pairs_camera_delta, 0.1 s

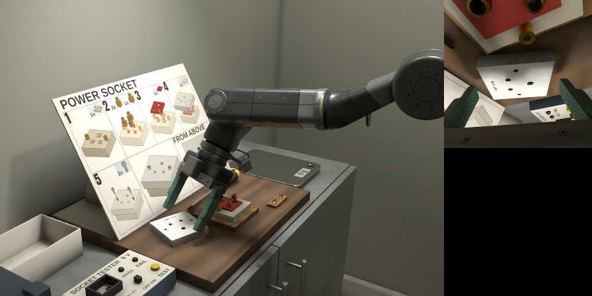R -77 133 1002, -45 89 -1, 61 30 -74, 102. Camera 550, 1 -93 -36

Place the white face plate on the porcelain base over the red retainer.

position x=-2 y=+3 z=+0 rotation rx=+0.0 ry=+0.1 rz=+0.0
